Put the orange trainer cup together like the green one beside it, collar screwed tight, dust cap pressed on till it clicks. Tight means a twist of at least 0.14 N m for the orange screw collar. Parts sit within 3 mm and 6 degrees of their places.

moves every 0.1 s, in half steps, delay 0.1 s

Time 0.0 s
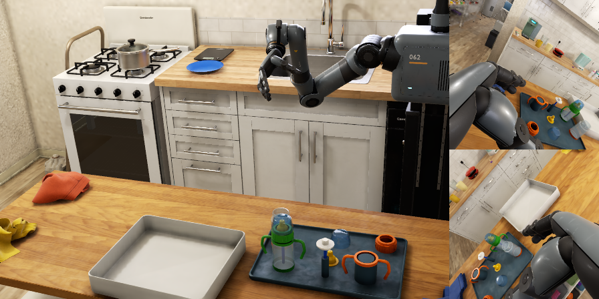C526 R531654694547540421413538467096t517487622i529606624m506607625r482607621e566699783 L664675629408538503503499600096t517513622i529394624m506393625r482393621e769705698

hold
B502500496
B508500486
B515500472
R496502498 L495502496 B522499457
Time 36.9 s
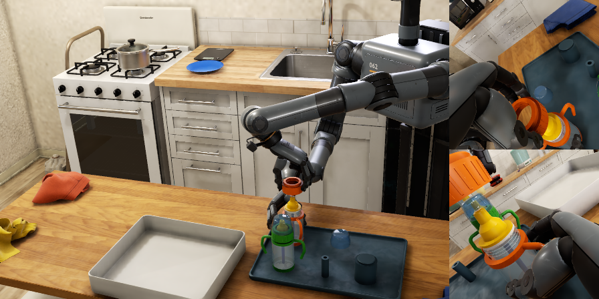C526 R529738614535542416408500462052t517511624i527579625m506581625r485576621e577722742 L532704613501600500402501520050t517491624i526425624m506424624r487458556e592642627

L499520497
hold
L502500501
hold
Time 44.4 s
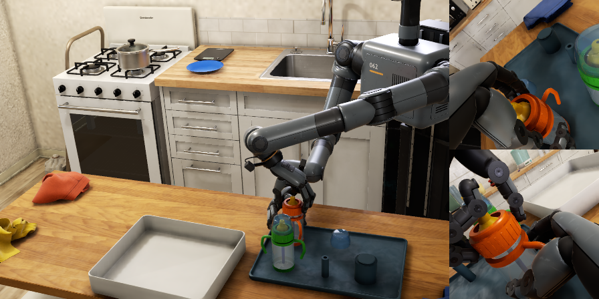C526 R529739614535542416408500462052t517511624i527579625m506581625r485576621e577722743 L531719612500600500407500536053t517489624i527419625m506419625r487459567e592653626

L499500497500588500500t500494500i500501500m500503499r500500499
L501500498500604500500t501487499i500503499m500505498r500500497
L500500500500608500500t501484498i500506499m500507498
L500500500500606500500r500500497
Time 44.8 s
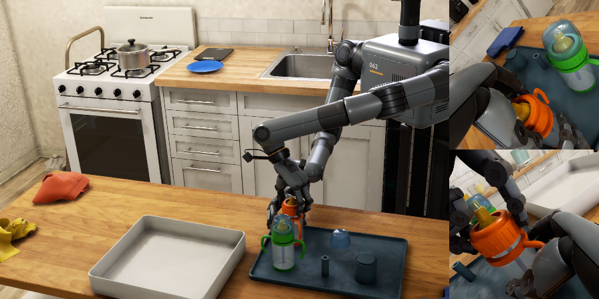C526 R529739614535542416408500462052t518512624i527580625m506581625r485576621e577722742 L530720612499600500441500581053t517489624i527420625m506420625r487459565e598645617

Rt501534492i500482497r499496500 L500500500500606500500t501484499i499507500m500508499r500500497
L500500500500606500500r500500497
L501500498500606500500r500500497e566466452
L499502497502606501500t501484498r500500497
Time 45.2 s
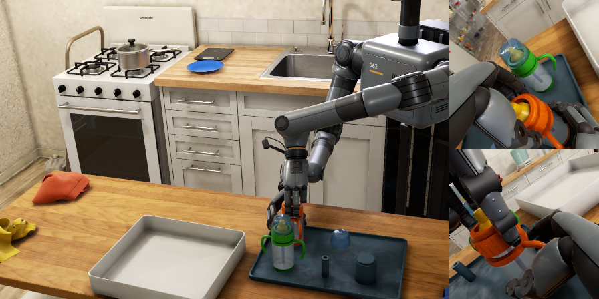C526 R529739614535542416408500462052t517512624i527580625m506581625r485576621e577722742 L530720612499600500517500599052t517489624i526421625m506421625r487459561e610635605

L498502499502604501500
L499502497500598500500r500499498
Ri500482497m500489498r499496500 L501502498500592500500e553502473
Ri500482497r499496500 L499502497502574501500
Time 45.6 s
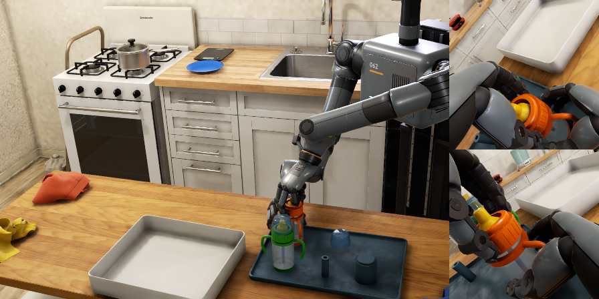C526 R529738614535542416408500462052t517512624i527580625m506581625r485577621e577722742 L530720612500600501581499559051t517489624i526421625m506421625r487459558e625632596

Ri500482497r499496499 L497502497502548501500r500499499
Ri500482497r499495499 L497502497502532501500
Ri500482497r499495499 L499502497502526501500
Ri500482497r499496500 L499502497501526498500
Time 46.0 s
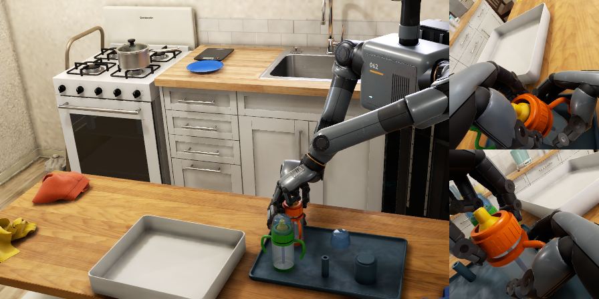C526 R529738614535542416408500462052t517512624i527580625m506581625r485577621e577722742 L530720612500600500598500520051t518489624i526421625m506421625r487458557e631634593

Ri500482497r499496500 L499502497501526498500
Ri500482497r499496500 L497502501503524499500
Ri500482497r499495499 L497502501502518501500e522564485
Ri500482497r499495499 L499502497e519570486
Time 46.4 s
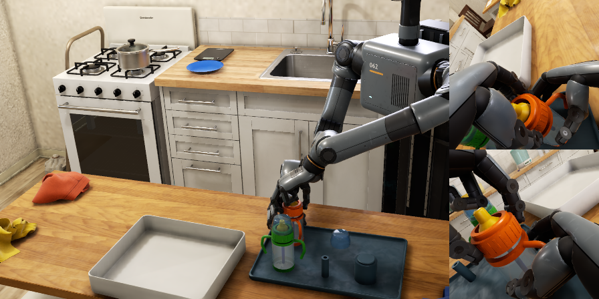C526 R529738614535542416408500462052t517512623i527580625m506581625r485577621e577722742 L530720613501600500600499501051t518489624i526421625m506421625r486458557e634639591

Ri500482497r499495499 L501502492
Ri500482497r499496500
Ri500481497r499496500 Lt499484498
Ri500481497r499496500 Lt499487499i500505499m500506499
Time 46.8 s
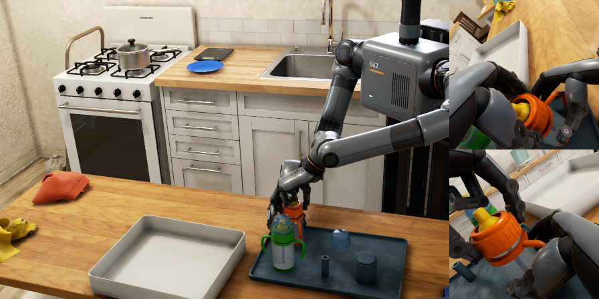C526 R529738614535542416408500462052t517512623i527580625m506581625r485577621e577722742 L530720612500600501600500497051t518489624i526421625m506421625r486458557e637647589

Ri500481497r499495499 L499502497501494498500t500494500i500502500m500503500
Ri500481497r499495499 L501502498501486498500t500501500i500499500m500499500
Ri500481497r499495499 L500502500500486500500t500501500m500499500
Ri500481497r499496500 L501502503500486500500t500501500i500498500m500498500
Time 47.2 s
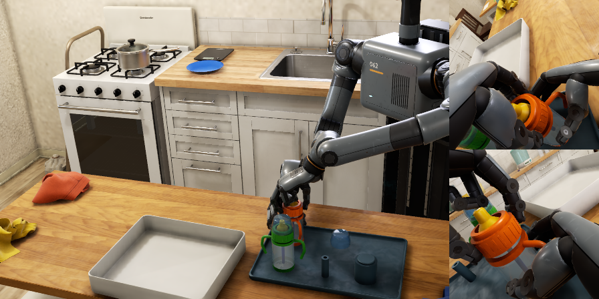C526 R529738614535542416408500462052t517512623i527580625m506581625r485577621e577722742 L530720612500600501600500501053t518490624i527420625m506420625r486458557e636647590

Ri500481497r499496500 L501500503501468498500t500502500i500498500m500498500
Ri500482497r499496500 L502500501501444498500t500504500i500495500m500495500e479484508
Ri500482497r499495499 L497500501498428499500t500505500i501492500m500492500r500501505
Ri500482497r499495499 L497498501498414499500i501494500r500502506
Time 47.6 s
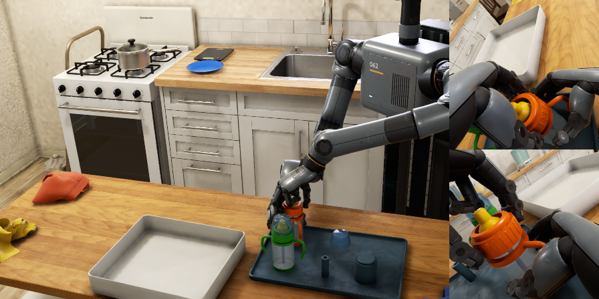C526 R529739614535542416408500462052t516512623i527580625m506581625r485577621e577722743 L531720612501600502597499525059t518493624i527417625m506417625r486458557e634644590

Ri500482497r499495499 L498496499497400501500t499501500r500502507
Ri500482497r499496500 L498498499497392501500r500501505
Ri500482497r499496500 L497500501498392499500
Ri500482497r499496500 L499500502498392499500r500500502
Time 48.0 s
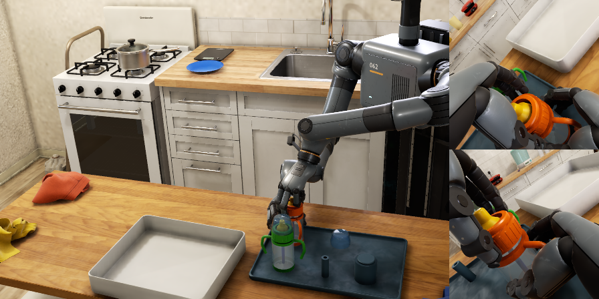C526 R529738614535542416408500462052t516512623i527580625m506581625r485577621e577722743 L530720612499600501557499582068t517496624i527411625m506411625r487460565e622643596

Ri500482497r499495499 L501500503499392497500
Ri500482497r499495499 L502500501499392497500
Ri500482497r499495499 L504500502501392498500
Ri500482497r499496500 L503502503500392500500
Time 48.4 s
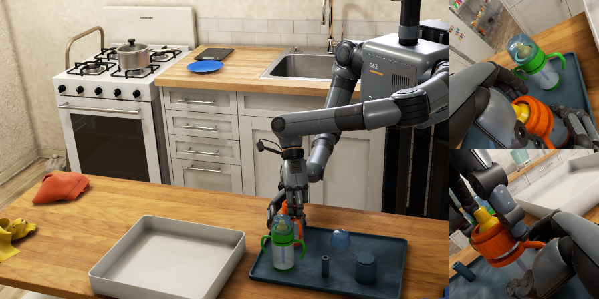C526 R529738614535542416408500462052t516512623i527580625m506581625r485577621e577722743 L530720612499600500481500598068t517496624i527411625m506411625r487460566e606648607

Ri500482497r499496500 L503502503498394499500
Ri500482497r499496500 L501500503498398499500
Ri500482497r499495499 L502500501500402500500
Ri500482497r499495499 L503500499500432500500
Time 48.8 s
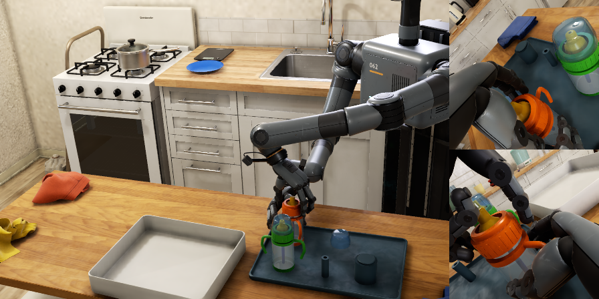C526 R529738614535542416408500462052t516512623i527580625m506581625r485577621e577722743 L530720612499600499416500555068t517496624i527411625m506411625r487460566e595655621

Ri500482497r499495499 L501500498500472500500
Ri500482497r499496500
Ri500482497r499496500
Ri500482497r499496500 Lt500499500i500501500m500501500
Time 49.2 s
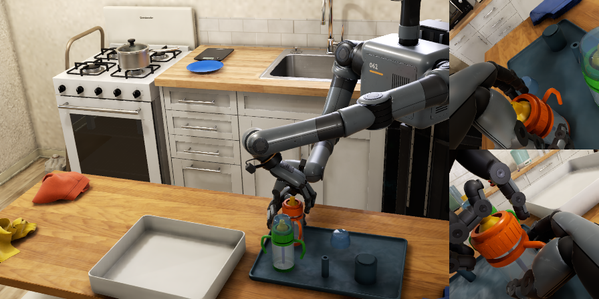C526 R529738614535542416408500462052t516512623i527580625m506581625r485577621e577722743 L531720612500600500404500527068t517496624i527411625m506411625r487460566e591657629

Ri500482497r499495499 Lt500493500i499506500m500507500
Rt503533493i500482497r499495499 L501500498500504500500t500488500i499511500m500512500
Ri500482497r499495499 L501500498500510500500t500489500i499511500m500512500
Ri500482497r499496500 L501500498500518500500t500498500i500499500m500500499e505488485
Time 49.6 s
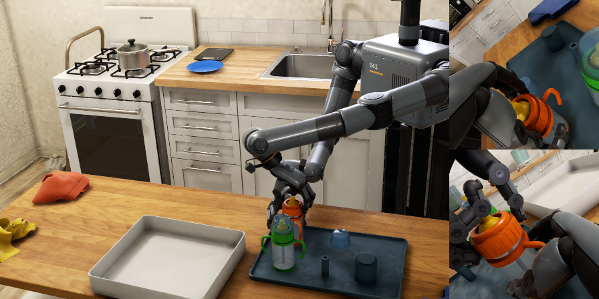C526 R529738614535542416408500462052t516512623i527580625m506581625r485577621e577722743 L531720612499600500404500530054t517489624i527419625m506419625r487460566e591657628

Ri500482497r499496500 L498500499500546500500t501493500i500499500m500500499r500499498
Ri500482497r499496500 L498500499500580500500t501487499i500502500m500503499r500500497
Ri500482497r499495499 L500500500500600500500i500505500m500505499r500500497
Ri500482497r499495499 L501500498500606500500t500486498i499508499m500509498r500500497
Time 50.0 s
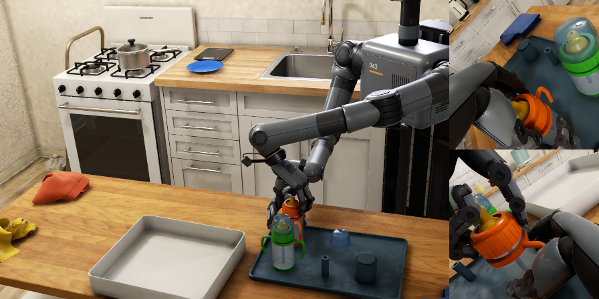C526 R529739614535542416408500462052t517512624i527580625m506581625r485577621e577722743 L530720612499600500426500567053t517487624i527418625m506418625r487460564e595653621

Ri500482497r499496499 L501502498500608500500t500485498r500500497
Ri500482497r499496500 L500500500500606500500r500500497
Ri500482497r499496500 L500500500500606500500m500507499r500500497
Ri500482497r499496500 L498500499501606498500
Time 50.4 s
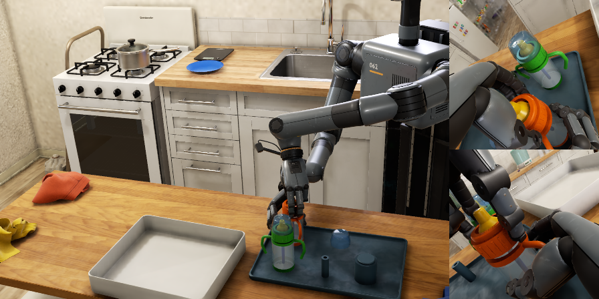C526 R529739614535542416408500462052t517512624i527580625m506581625r485577621e577722742 L530720612499600500496500600052t517488624i527420625m506420624r487460560e606643607

Ri500482497r499496499 L498500499501606498500r500499498
Ri500482497r499495499 L500502500502608501500
Ri500482497r499496500 L500502500502608501500
Ri500482497r499496500 L501502498502606501500r500499498
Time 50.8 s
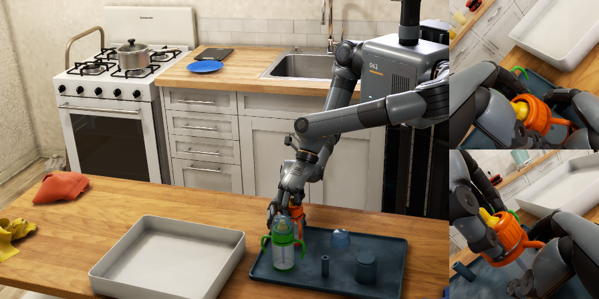C526 R529739614535542416408500462052t517512624i527580625m506581625r485577621e577722742 L530720613500600501569499572051t517488624i527420625m506419624r487459558e621639597

Ri500482497r499496500 L501502498502596501500e554508475
Ri500482497r499495499 L499502497502580501500
Ri500482497r499495499 L498502499502570501500
Ri500482497r499496499 L497502497502550501500
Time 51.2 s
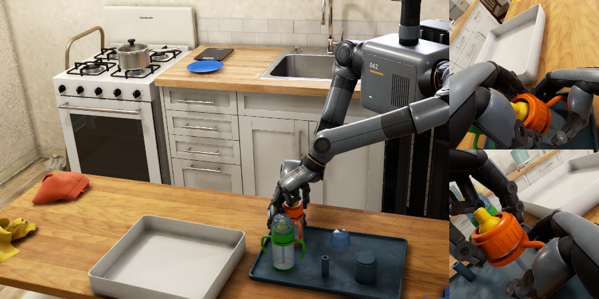C526 R529739614535542416408500462052t517512624i527580625m506581625r485577621e577722743 L531720613501600500599499513051t517488624i527420625m506419624r486458556e633640591

Ri500482497r499496500 L498502495502524501500
Ri500482497r499496500
Ri500482497r499496500
Ri500482497r499496499 Lt500485498r500499500
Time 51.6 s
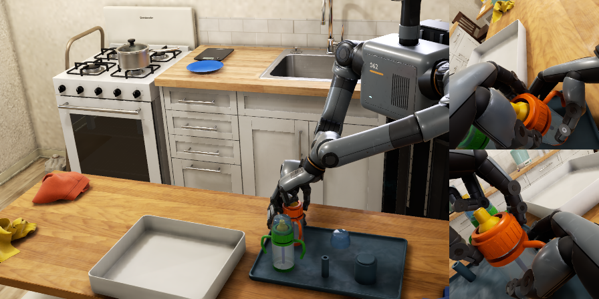C526 R529738614535542416408500462052t517512624i527580625m506581625r485577621e577722742 L531720613500600500600500496051t517488624i527420625m506419624r486458556e636644590

Ri500482497r499496499 L498502499502494501500t500493500i500503500m500503500
Ri500482497r499496500 L498500499500486500500t500501500i500499500m500500501r500501500
Ri500482497r499496500 L498500499500484500500m500499500r500501500
Ri500482497r499496500 L497502501500488500500t500501500i500498500m500498500
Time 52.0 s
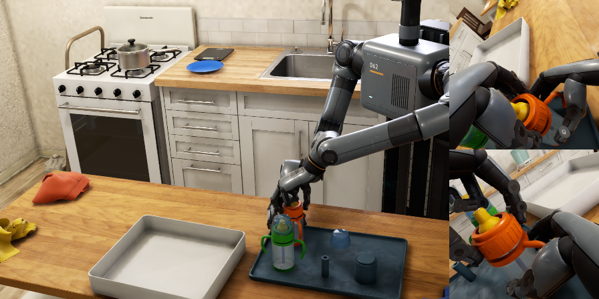C526 R529738614535542416408500462052t517512624i527580625m506581625r485577621e577722743 L531720613500600500600500502054t517489624i527419625m506418625r486458556e635643590

Ri500482497r499495499 L499500502501474498500t500501500i500498500m500498499
Ri500482497r499495499 L499500502501450498500t500503500i500497500m500497500
Ri500482497r499496499 L497500501500434500500t500507500i501493500m500494500r500501504
Ri500482497r499496500 L497498501497420501500t500505500r500501505
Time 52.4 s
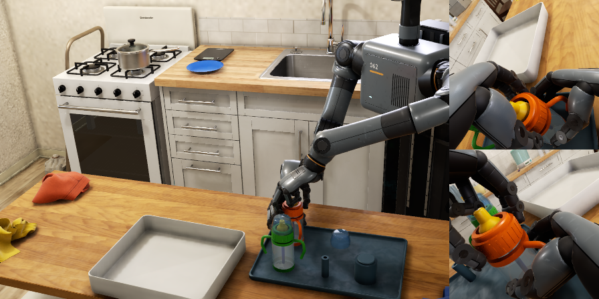C526 R529739614535542416408500462052t517512624i527580625m506581625r485577621e577722743 L531721613501600501596499528060t517492624i527416625m506415625r487458556e633640591

Ri500482497r499496500 L496498498498404499500i500497500r500501505
Ri500482497r499496500 L496496498498394499500r500501506
Ri500482497r499495499 L498498499497392501500r500501505
Ri500482497r499495499 L500500500498392499500
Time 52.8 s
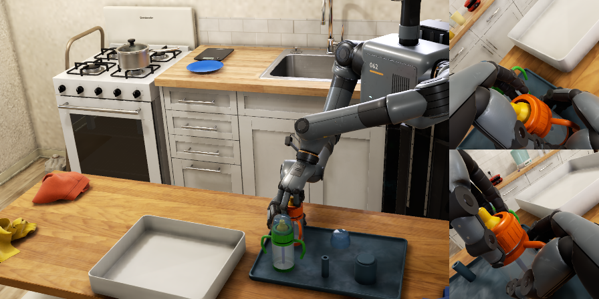C526 R529738614535542416408500462052t517512624i527580625m506581625r485577621e577722743 L530720612499600501554499584068t517496624i527411625m506411625r487460564e621638597

Ri500482497r499496499 L500500500498392499500r500500502
Ri500482497r499496500 L501500503498392499500
Ri500482497r499496500 L501500503501392498500
Ri500482497r499496500 L502500501501392498500
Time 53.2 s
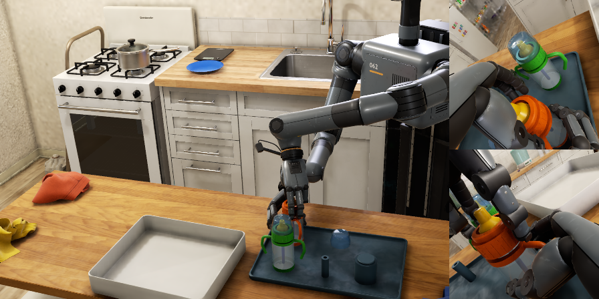C526 R529738614535542416408500462052t517512624i527580625m506581625r485577621e577722743 L530720612499600500477500597068t516496624i527411625m506411625r487460567e606643608

Ri500482497r499495499 L502500501500392500500
Ri500482497r499495499 L504502502500396500500
Ri500482497r499496499 L502500501500400500500
Ri500482497r499496500 L503500499500422500500
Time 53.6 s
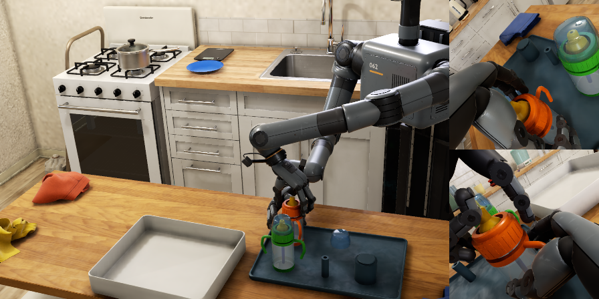C526 R529738614535542416408500462052t517512624i527580625m506581625r485577621e577722743 L530720612499600500415499552068t517496624i527411625m506411625r487460567e595652621

Ri500482497r499496500 L503500499498460499500
Ri500482497r499496500
Ri500482497r499495499 L501500498500500500500
Ri500482497r499495499
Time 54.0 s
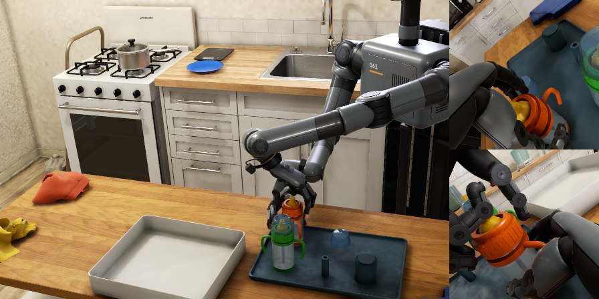C526 R529738614535542416408500462052t517512624i527580625m506581625r485577621e577722743 L531720612500600499404500527068t517496624i527411625m506411625r487460567e591657629

Ri500482497r499496499
Ri500482497r499496500 Lt500495500i500505500m500505500
Ri500482497r499496500 L500500500500502500500t500489500i499511500m500511500
Ri500482497r499496500 L500500500500508500500t500488500i499512500m500512500
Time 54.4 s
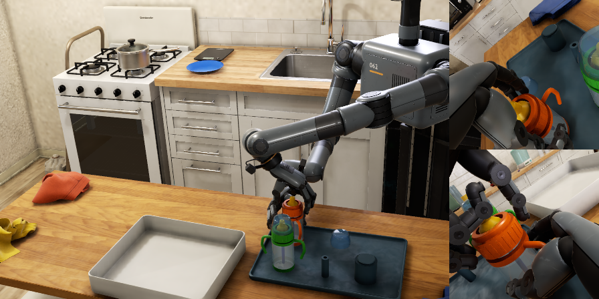C526 R529738614535542416408500462052t517512624i527580625m506581625r485577621e577722743 L531720612500600499404500528063t517493624i527414625m506414625r487460567e591656629

Ri500482497r499495499 L500500500500516500500t500499500i500501500m500501500
Ri500482497r499495499 L498500499500536500500t501495500i500499500m500499500r500500499
Ri500482497r499496499 L498500499500570500500t501488499i500503500m500502499r500500497
Ri500482497r499496500 L498500499500596500500t501487499i500506500m500505499
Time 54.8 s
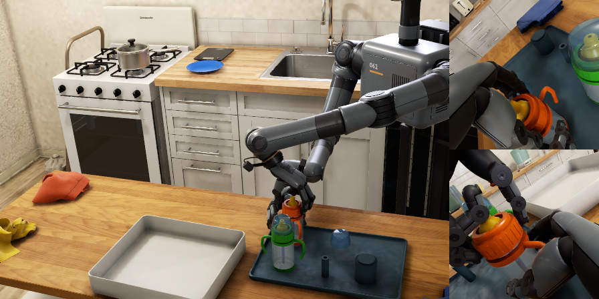C526 R529739614535542416408500462052t517512624i527580625m506581625r485577621e577722743 L530721612500600500412500547054t517489624i527418625m506418625r487460566e592655626

Ri500482497r499496500 L500500500500606500500t500486498i499509499m500509498r500500497
Ri500482497r499496500 L500500500500608500500t500486498i499509499r500500497
Ri500482497r499496499 L499500502502606501500r500500497
Ri500482497r499496499 L499500502502606501500t501484499r500500497
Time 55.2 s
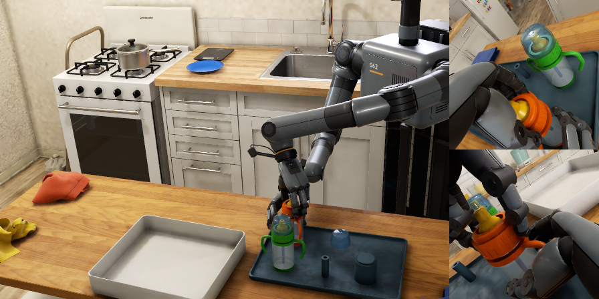C526 R529738614535542416408500462052t517512624i527580625m506581625r485577621e577722742 L530721612499600500471500596052t516488623i527420625m506420624r487460562e602645612

Rt502533492i500482497r499496499 L501500503500606500500m500507499r500500497
Ri500482497r499496500 L501500503500606500500
Ri500482497r499496500 L499500502501606498500r500499498
Ri500482497r499496500 L499502502501606498500
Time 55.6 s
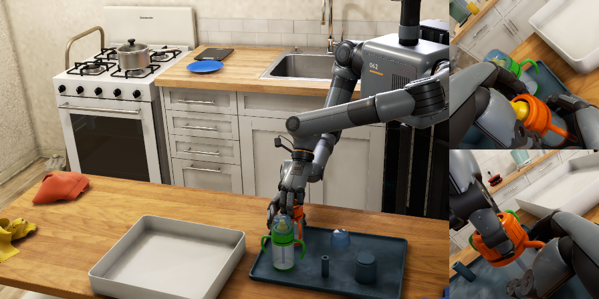C526 R529738614535542416408500462052t517512623i527580625m506581625r485577621e577722743 L530721613500600501548500588052t516488624i527421625m506420624r487460559e615638601

Ri500482497r499496500 L501502503502608501500
Ri500482497r499496499 L504502502502600501500t501484498i500507499r500499499
Ri500482497r499495499 L502502501502584501500
Ri500482497r499495499 L500502500503570499500
